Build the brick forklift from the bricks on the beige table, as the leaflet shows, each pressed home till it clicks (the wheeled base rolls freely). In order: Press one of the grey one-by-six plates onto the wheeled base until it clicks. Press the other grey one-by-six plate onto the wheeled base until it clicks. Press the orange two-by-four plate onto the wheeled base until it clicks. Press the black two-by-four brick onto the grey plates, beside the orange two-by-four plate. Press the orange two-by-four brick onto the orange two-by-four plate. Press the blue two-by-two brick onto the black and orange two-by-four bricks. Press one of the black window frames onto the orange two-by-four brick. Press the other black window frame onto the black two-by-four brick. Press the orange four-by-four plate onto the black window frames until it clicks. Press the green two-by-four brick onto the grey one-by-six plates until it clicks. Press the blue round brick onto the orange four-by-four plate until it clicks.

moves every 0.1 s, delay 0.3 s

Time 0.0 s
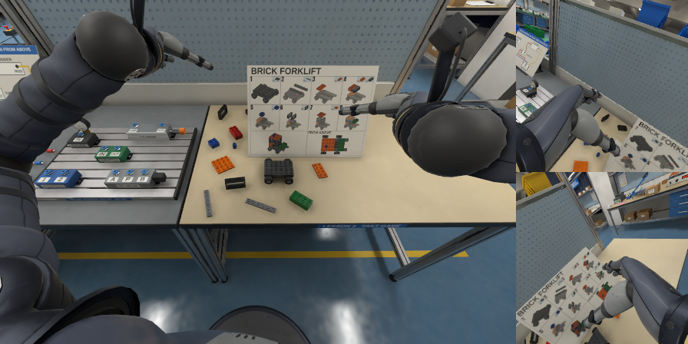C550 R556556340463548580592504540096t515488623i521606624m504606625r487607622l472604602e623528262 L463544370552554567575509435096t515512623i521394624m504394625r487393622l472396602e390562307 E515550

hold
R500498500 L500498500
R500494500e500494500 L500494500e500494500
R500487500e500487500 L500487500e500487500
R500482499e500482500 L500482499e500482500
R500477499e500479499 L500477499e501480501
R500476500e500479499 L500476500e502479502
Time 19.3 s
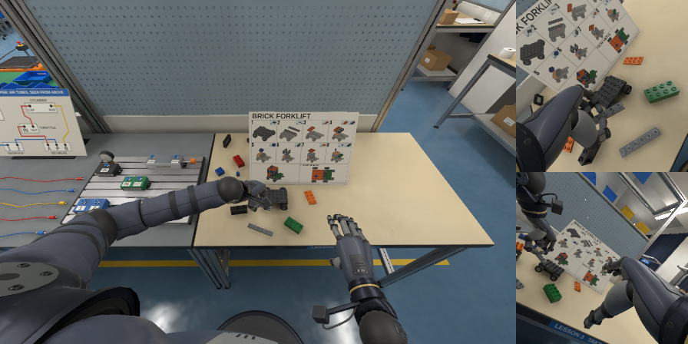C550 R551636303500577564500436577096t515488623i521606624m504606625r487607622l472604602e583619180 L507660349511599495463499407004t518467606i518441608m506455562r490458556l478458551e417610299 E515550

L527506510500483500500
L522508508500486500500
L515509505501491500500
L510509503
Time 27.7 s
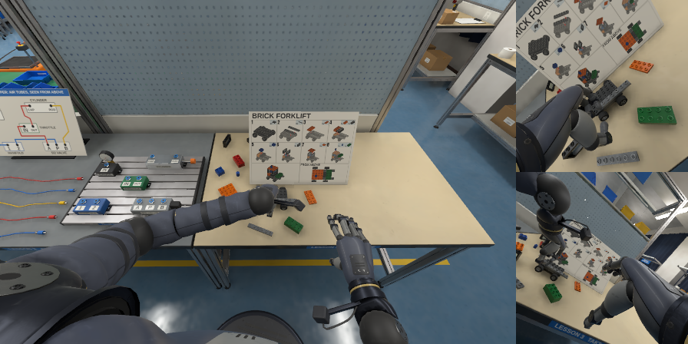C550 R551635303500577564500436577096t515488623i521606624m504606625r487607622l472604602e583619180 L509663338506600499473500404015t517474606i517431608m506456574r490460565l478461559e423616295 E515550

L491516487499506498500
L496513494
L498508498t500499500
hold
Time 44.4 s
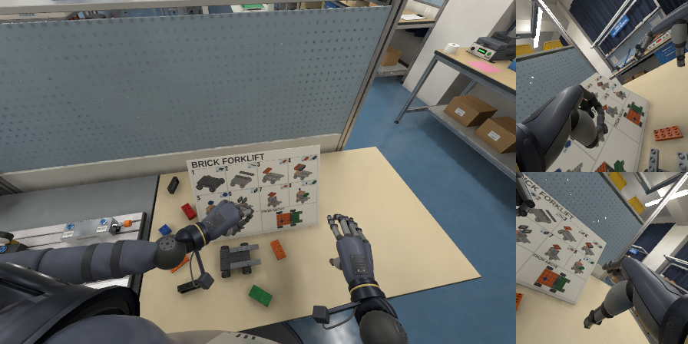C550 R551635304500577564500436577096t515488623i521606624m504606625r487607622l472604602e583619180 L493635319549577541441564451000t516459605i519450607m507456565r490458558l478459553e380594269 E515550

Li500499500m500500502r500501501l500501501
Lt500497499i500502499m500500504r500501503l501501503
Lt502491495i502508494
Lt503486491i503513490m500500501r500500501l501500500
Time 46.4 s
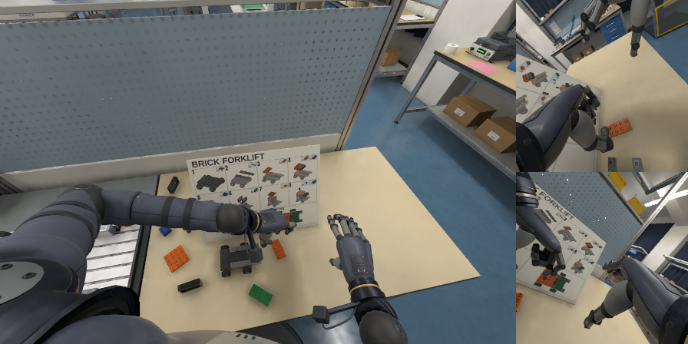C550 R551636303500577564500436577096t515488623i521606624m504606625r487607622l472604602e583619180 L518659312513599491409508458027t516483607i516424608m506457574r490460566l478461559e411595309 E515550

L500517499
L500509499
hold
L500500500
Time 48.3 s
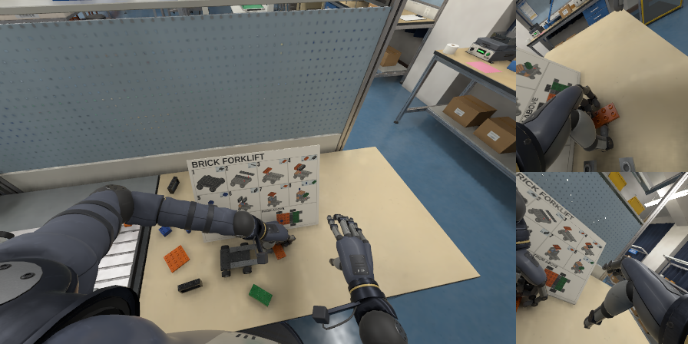C550 R551636303500577564500436577096t515488623i521606624m504606625r487607622l472604602e583619180 L518678312506599485407500462023t516480606i516427607m506457574r490460566l478461559e418600309 E515550

Lt500497500i500505500
Lt500499500i500501500
Li500501499r500500499
Lt500497499i501504498m500500497r500500497l500500498
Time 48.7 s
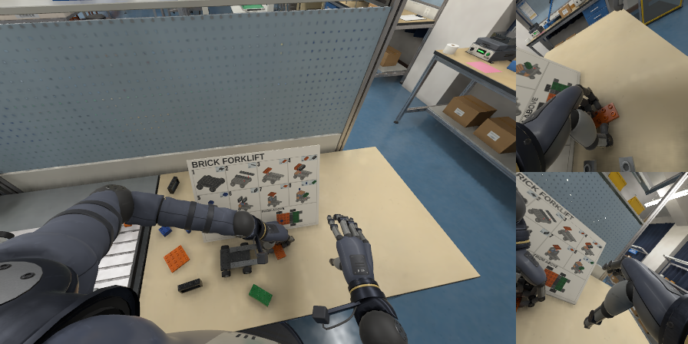C550 R551636303500577564500436577096t515488623i521606624m504606625r487607622l472604602e583619180 L518678312506599485407500462017t517477606i517433608m507457574r490460566l478461559e418600309 E515550

Lt500495498i501506497l501500497
Li501505498m500500497r500500497
Lt500494498i501507498m500500497r500500497l501499498
Lm500500497r500500497l500500498
Lm500500497r500500497l500500498
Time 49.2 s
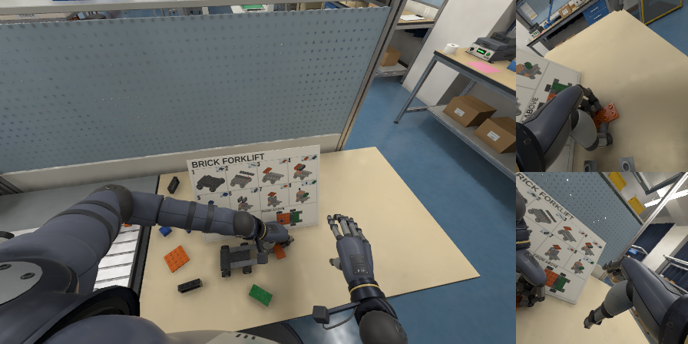C550 R551636303500577564500436577096t515488623i521606624m504606625r487607622l472604602e583619180 L518678312506599485407500462015t517475606i517433607m507457570r490460562l479460557e418600309 E515550

Lm500500497r500500497l500500498
hold
Lm500500497r500499498l500499498
hold
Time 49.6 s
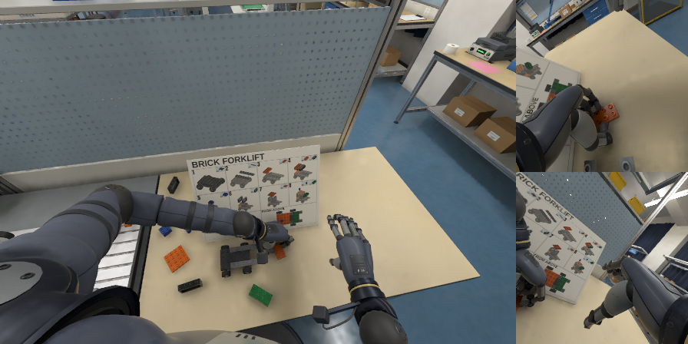C550 R551636303500577564500436577096t515488623i521606624m504606625r487607622l472604602e583619180 L518678312506599485407500462015t517475607i517433608m507457566r490460559l479460554e418600309 E515550

hold
L500497500m500499499r499499499l500499498
L500494500
L501491500
L500490500m500499499r500498499
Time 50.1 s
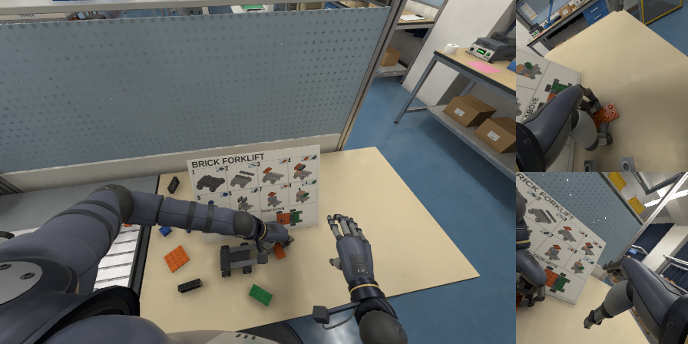C550 R551636303500577564500436577096t515488623i521606624m504606625r487607622l472604602e583619180 L518678312506599485407500462015t517475607i517433608m507456564r490459557l478459552e418600309 E515550

L499486500
L497482499500501500500
L487477497500503500500
L476475494500505500500
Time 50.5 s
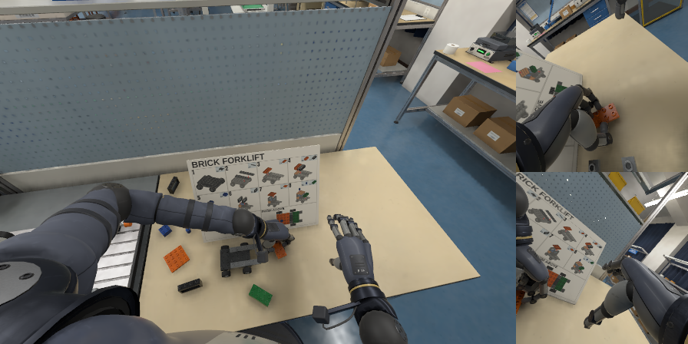C550 R551636303500577564500436577096t515488623i521606624m504606625r487607622l472604602e583619180 L518673312506599485407500462016t517475607i517433608m507455563r490457556l478458551e417598310 E515550

L465478492500506500500
L456484489499507500500
L452490489499507500500e463468490
L452495489500507500500e466469487
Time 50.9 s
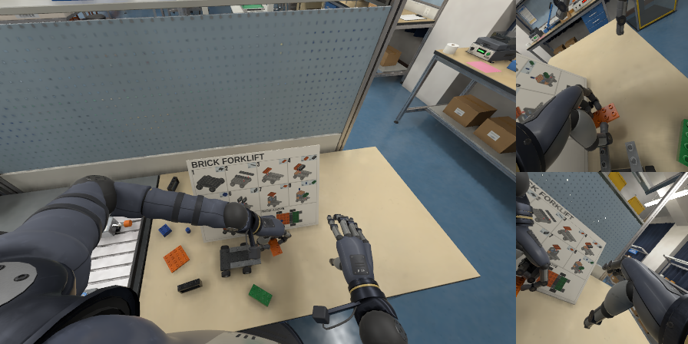C550 R551636303500577564500436577096t515488623i521606624m504606625r487607622l472604602e583619180 L510664310505599486406500467016t517475607i517433608m507455562r490457556l478458550e406589310 E515550

L454500489500507500500
L458504489499507500500
L465508491499506501500
L473510494500505501500
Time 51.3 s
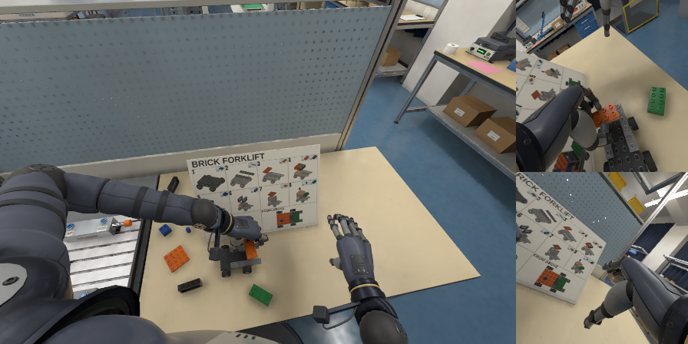C550 R551635303500577564500436577096t515488623i521606624m504606625r487607622l472604602e583619180 L489660306504599485403501477016t517475607i517433608m507455562r490457556l478458550e391576303 E515550

L483511497
L491510498
L496507499
hold
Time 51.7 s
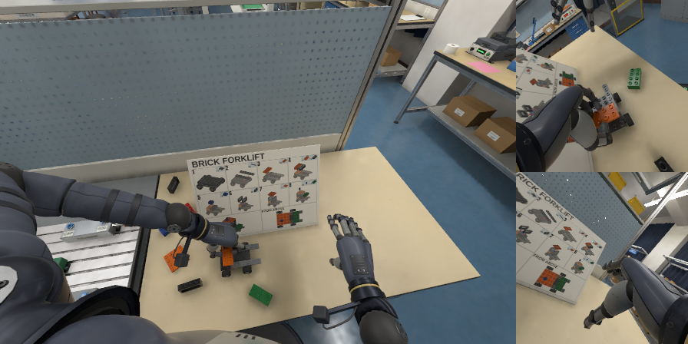C550 R551635303500577564500436577096t515488623i521606624m504606625r487607622l472604602e583619180 L475663302502599485401500485016t517475607i517433608m507455562r490457556l478458550e385571300 E515550

hold
hold
hold
L502502499497501499500
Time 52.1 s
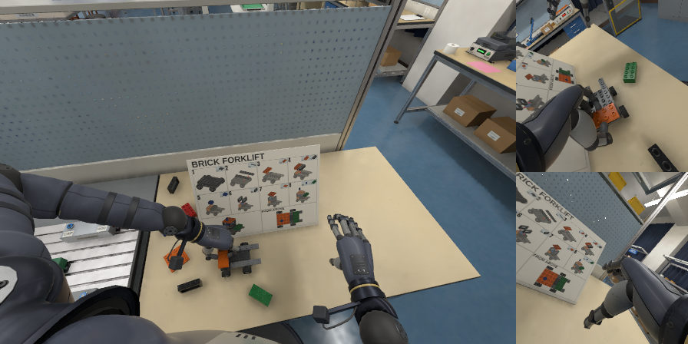C550 R551635303500577564500436577096t515488623i521606624m504606625r487607622l472604602e583619180 L474666302502599485401500485016t517475607i517433608m507455562r490457556l478458550e385571300 E515550

L503504500494501498500
L502505502e505502505
L501505501498499499500e501505499
Le500504498
L500501499500500500500
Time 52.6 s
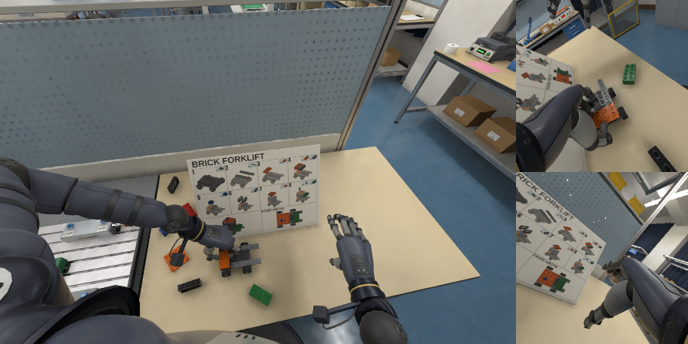C550 R551635303500577564500436577096t515488623i521606624m504606625r487607622l472604602e583619180 L474667302504598479401501486016t517475607i517433608m507455562r490457556l478458550e387571302 E515550

hold
hold
hold
L499500500
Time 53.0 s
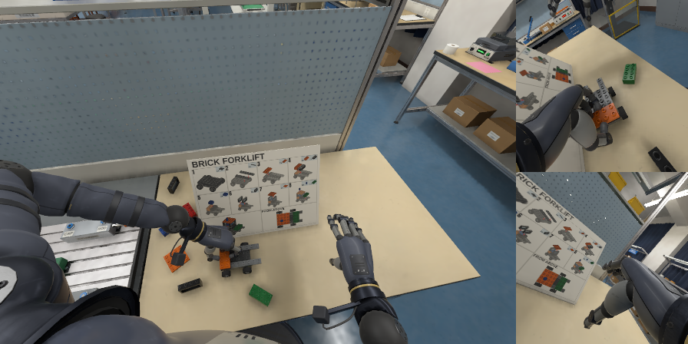C550 R551636303500577564500436577096t515488623i521606624m504606625r487607622l472604602e583619180 L475668302504598479401501485016t517475607i517433608m507455562r490457556l478458550e387572302 E515550

L499501500500501500500
L500501501
L501502501
L501502500
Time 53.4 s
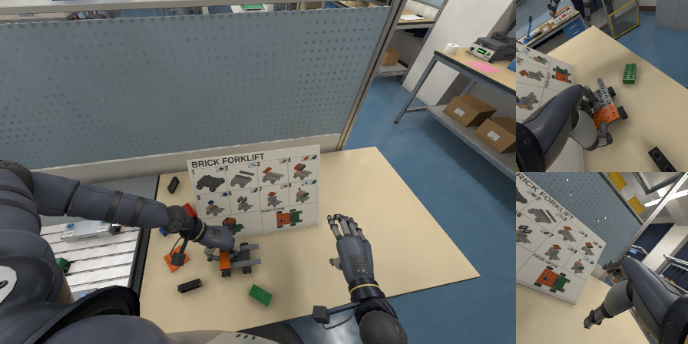C550 R551636303500577564500436577096t515488623i521606624m504606625r487607622l472604602e583619180 L474668302504598478401501486016t517475607i517433608m507455562r490457556l478458550e387572302 E515550

L500502500
hold
hold
hold
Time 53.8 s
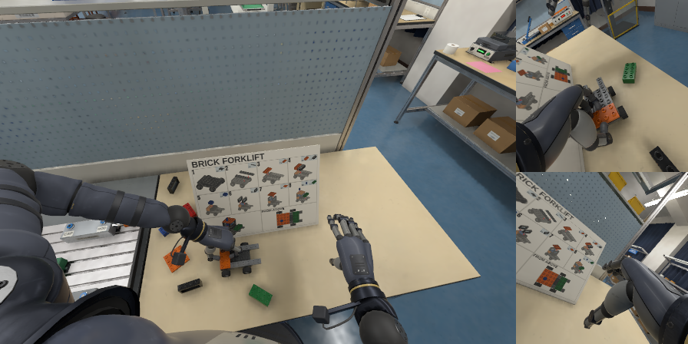C550 R551636303500577564500436577096t515488623i521606624m504606625r487607622l472604602e583619180 L475669302504598479401501486016t517475607i517433608m507455562r490457556l478458550e388572302 E515550

hold
hold
Lt500497499i501504499
Lt501500500i500501500
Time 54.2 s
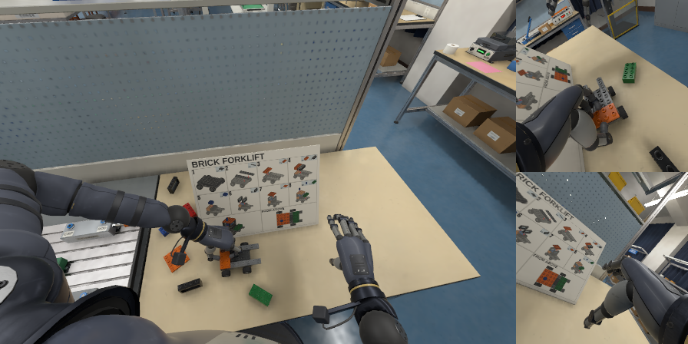C550 R551636303500577564500436577096t515488623i521606624m504606625r487607622l472604602e583619180 L475669302504598479401501486016t517475607i517433608m507455562r490457556l478458550e388572302 E515550

Lt500502500i500498500
Lt499503501i499497500
Lt499504500i500496500
hold
Lt500501499i500498500
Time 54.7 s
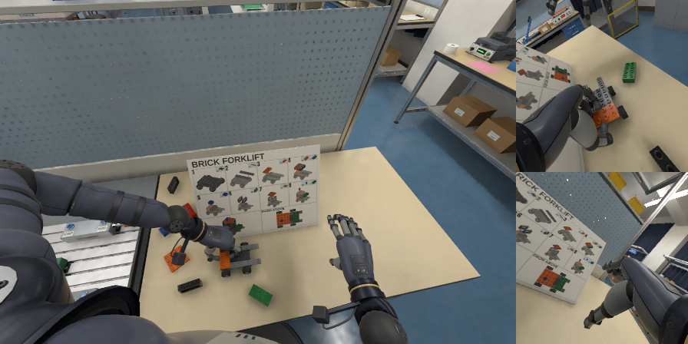C550 R551636303500577564500436577096t515488623i521606624m504606625r487607622l472604602e583619180 L474669302504598479401501486019t517477607i517431608m507455562r490457556l478458550e388572302 E515550

hold
Li499499500
hold
hold
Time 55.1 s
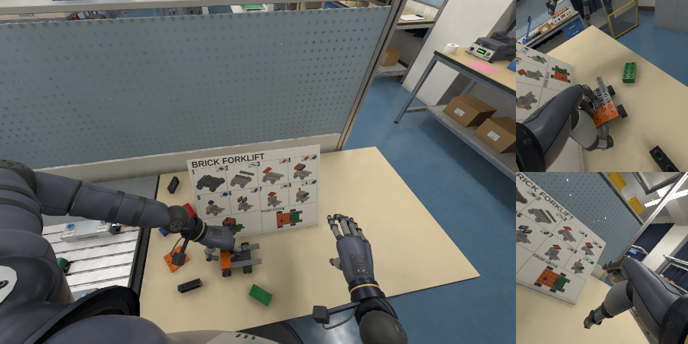C550 R551636303500577564500436577096t515488623i521606624m504606625r487607622l472604602e583619180 L474669302504598479401501486023t517479606i517428608m507455562r490457556l478458550e388573302 E515550

hold
L500498500
L500495500
L501492500m500501503r500501502l500501501
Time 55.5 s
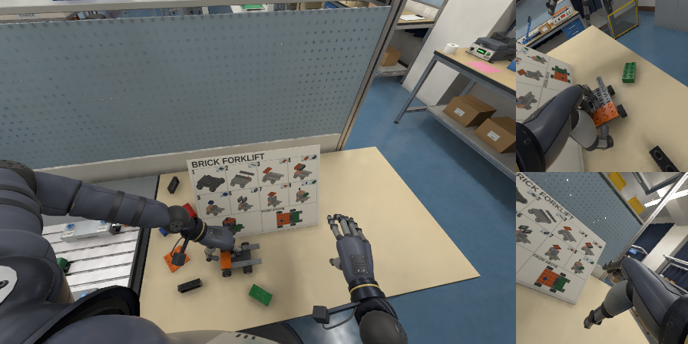C550 R551636303500577564500436577096t515488623i521606624m504606625r487607622l472604602e583619180 L474669302504598479401501486023t517479606i517428608m507455562r490457556l478458550e388573302 E515550

L501490500t500499500m500502507r500503503l501502505
L500492499503500501500t500495500i500505500m500501511r500502510l501502509
L500495499508500503500r500501508e494504491
L501497498512501504500t500496500i500505500e493510487
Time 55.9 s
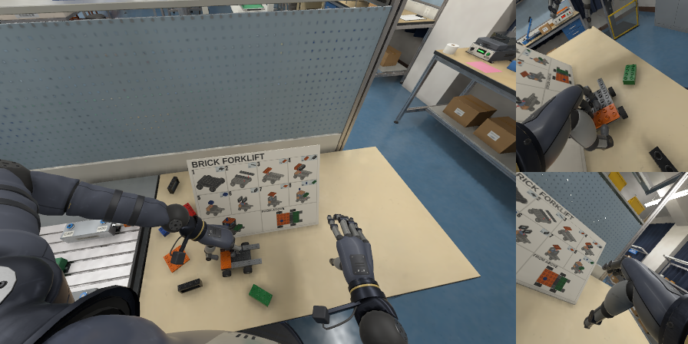C550 R551636303500577564500436577096t515488623i521606624m504606625r487607622l472604602e583619180 L475666302504598479401501486022t517479606i517428608m507456566r490459558l478460552e387571301 E515550

L502498499513501505500i500505500l500500501
L501499501511500504500t500498500i500505500
L501499501506500502500t501498500i501505500
L500500500502500500500t501497500i501505500
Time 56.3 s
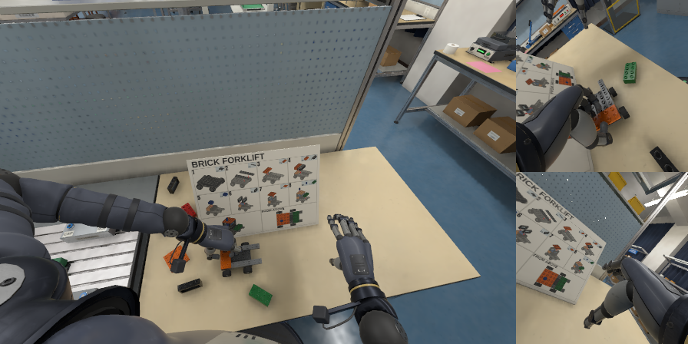C550 R551636303500577564500436577096t515488623i521606624m504606625r487607622l472604602e583619180 L475665302498600494401497487014t517474606i517434608m507456574r490460566l479461560e384574297 E515550

Lt500496500i500505500
L500500500t500496500i501505500
Lt500496500i501505500
Lt500497500i501505500
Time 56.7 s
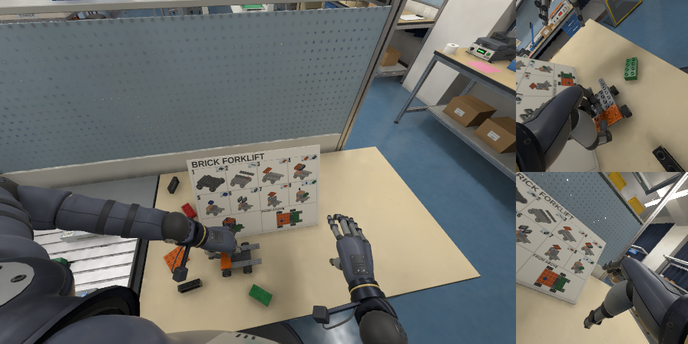C550 R551636303500577564500436577096t515488623i521606624m504606625r487607622l472604602e583619180 L475664302497600499401497487006t518470607i518441608m507456574r490460566l479461560e384575295 E515550

Lt500497500i500505500
Lt500496500
Lt500496500
Lt500496500
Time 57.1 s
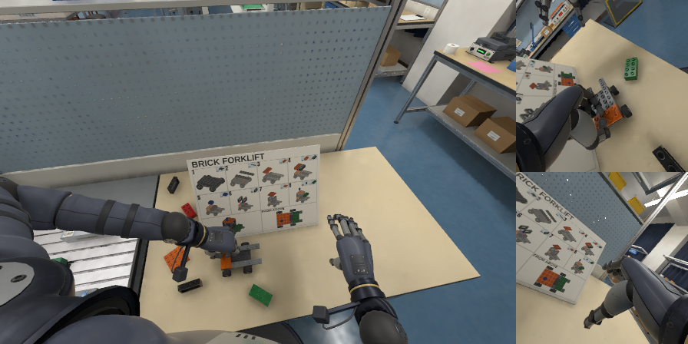C550 R551636303500577564500436577096t515488623i521606624m504606625r487607622l472604602e583619180 L475664302497600499401497487000t518465607i519447608m507456574r490460566l479461560e384575296 E515550

Lt500496499i500501499
Lt500495499
L500502500t500499499i500502499
L501506500t501498498i501504498m500500497r500500498l500500498
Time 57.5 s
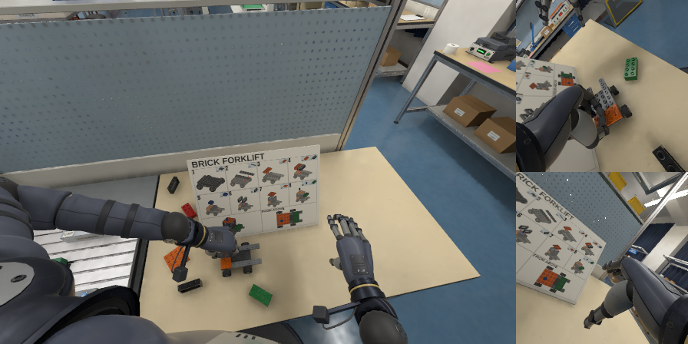C550 R551636303500577564500436577096t515488623i521606624m504606625r487607622l472604602e583619180 L475664302497600499401497487000t518461607i519448608m507456574r490460566l479461560e384575296 E515550

L502508500r500500497
L501507501t500498499m500500497r500500497l501500497
L500506501i500502499m500500497r500500497
L499506500r500499498l500499498
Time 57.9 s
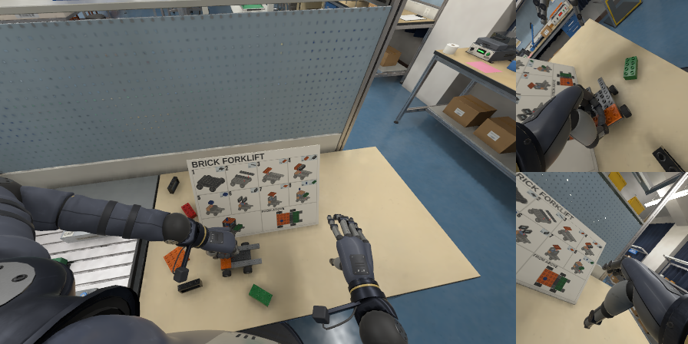C550 R551636303500577564500436577096t515488623i521606624m504606625r487607622l472604602e583619180 L475667302497600499401497487000t518461606i520449608m507456572r490460564l478461558e385577296 E515550

L498508500t501493496i501506497
L498510501t502487493i502511493m500500498r500499499l500499498
L498511500t503484491i503514491m500500497r500499497l500499498
L497512500m500500497l500499498
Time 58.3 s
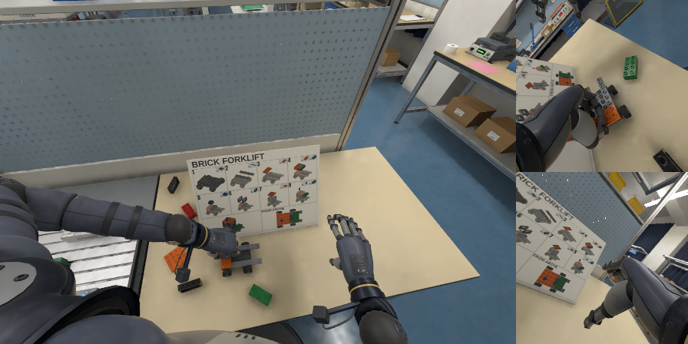C550 R551636304500577564500436577096t515488623i521606624m504606625r487607622l472604602e583619180 L476668303498600499401498487000t517461605i520450606m507456569r490459561l478460556e385578297 E515550

L496513500m500500497r500499497l500499498
Ll500499498
Lm500499498r500499498
hold
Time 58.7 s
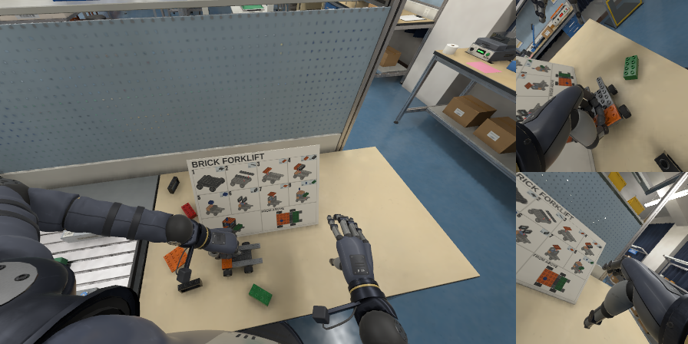C550 R551636304500577564500436577096t515488623i521606624m504606625r487607622l472604602e583619180 L477668303498600500401498487000t517460604i520450605m507456565r490458558l478458553e385578297 E515550

Lm500499499l500500499
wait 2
L495514500
L495515500
hold
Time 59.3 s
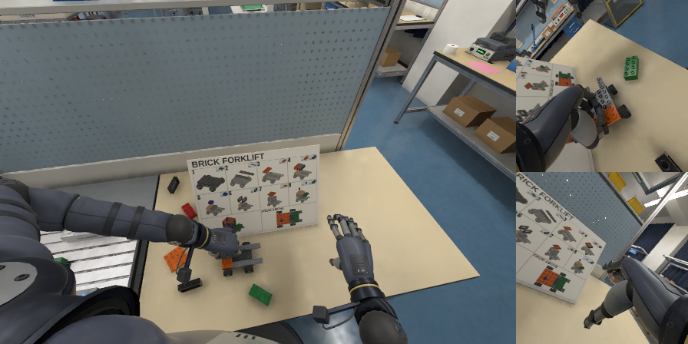C550 R551636304500577564500436577096t515488623i521606624m504606625r487607622l472604602e583619180 L477668303499600499401498487000t517460604i520450605m507455563r490457556l478458551e385578297 E515550

hold
hold
hold
hold
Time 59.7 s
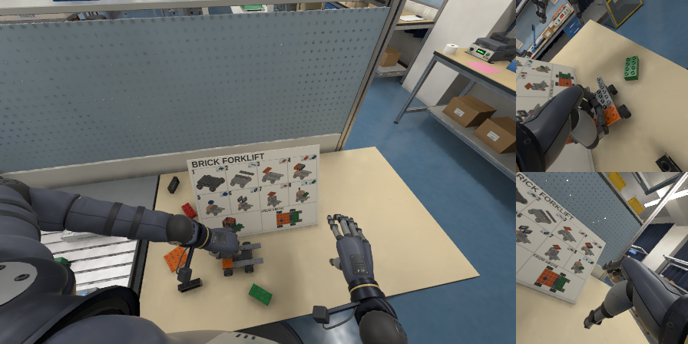C550 R551636304500577564500436577096t515488623i521606624m504606625r487607622l472604602e583619180 L477668303499600499401499487000t517460604i520450605m507455563r490457556l478458551e385578297 E515550

L493516499
L493517499
hold
hold
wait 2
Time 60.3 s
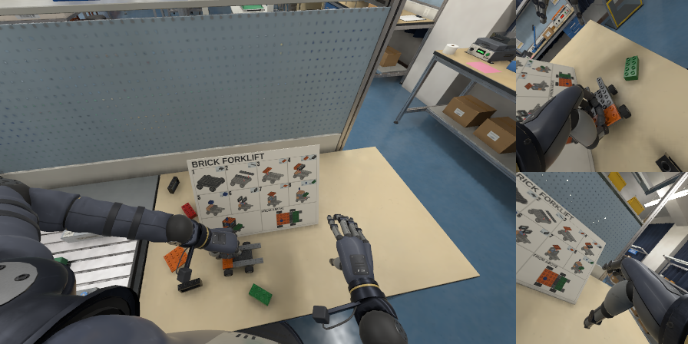C550 R551636304500577564500436577096t515488623i521606624m504606625r487607622l472604602e583619180 L477668303499600500401499487000t518461604i520450605m507455563r490457556l478458551e385578297 E515550

hold
L493518499500500502500
L493519499500500501500
L492519499500499500500
L491520499500499500500
L492520499500500501500
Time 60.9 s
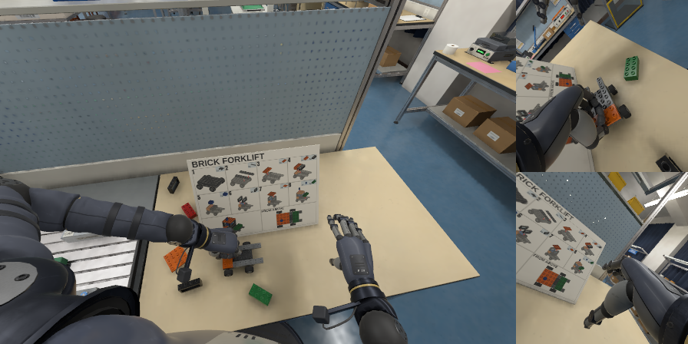C550 R551636304500577564500436577096t515488623i521606624m504606625r487607622l472604602e583619180 L477668303500600500401500487000t518461604i520450605m507455563r490457556l478458551e385578297 E515550

hold
hold
hold
hold
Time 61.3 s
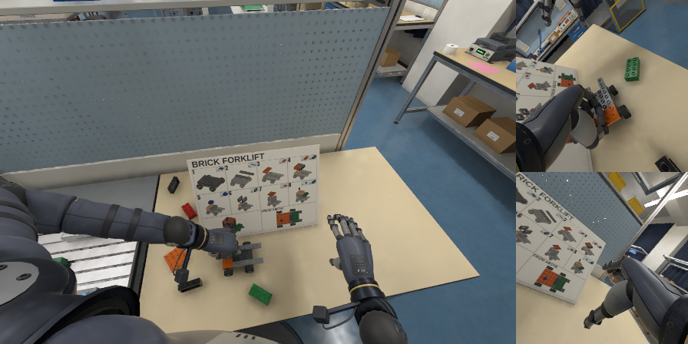C550 R551636304500577564500436577096t515488623i521606624m504606625r487607622l472604602e583619181 L477668304504600500401504487000t518460604i520450605m507455563r490457556l478458551e384578296 E515550

hold
hold
Le499515490
Le498520484
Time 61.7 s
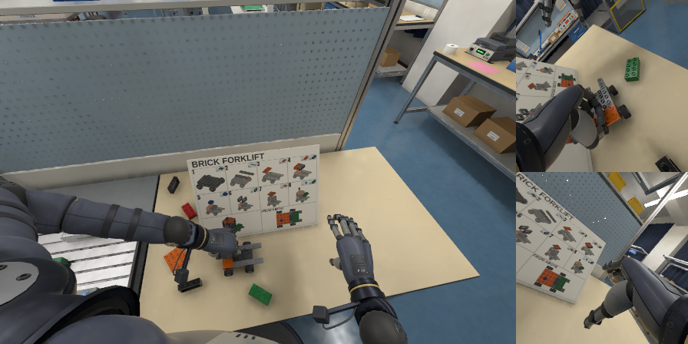C550 R551636304500577564500436577096t515488623i521606624m504606625r487607622l472604602e583619181 L477668304504600500401504487000t518460604i520450604m507455563r490457556l478458551e384578296 E515550

Le498520483
Le498519483
Le499519482
Le500519482
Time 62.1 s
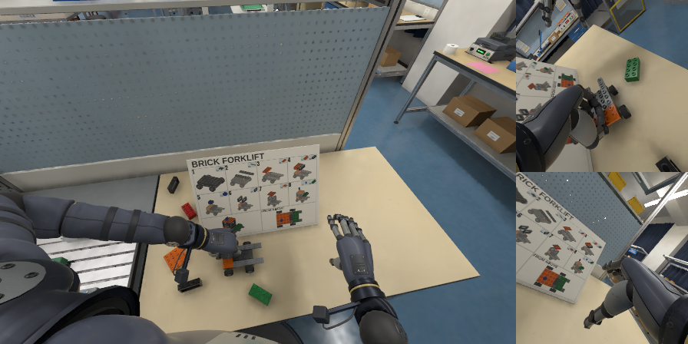C550 R551635304500577564500436577096t515488623i521606624m504606625r487607622l472604602e583619181 L477668304504600500401504487000t518460604i520450605m507455563r490457556l478458551e383582291 E515550

Le500520481
Le501521480
Le502521479
Le503521478
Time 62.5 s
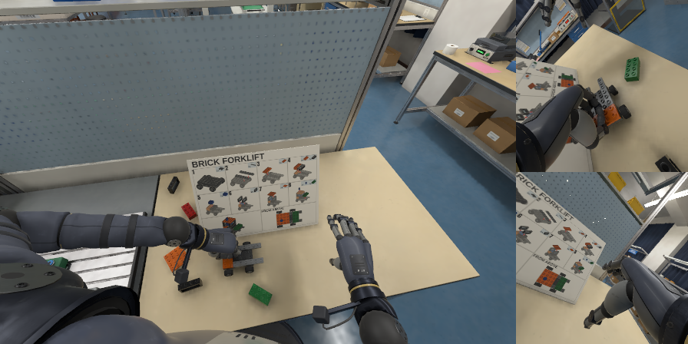C550 R551636304500577564500436577096t515488623i521606624m504606625r487607622l472604602e583619181 L477668304504600500401504487000t518460604i520450605m507455563r490457556l478458551e381588284 E515550

Le504522477
Le505523475
Le507524473
Le509525472
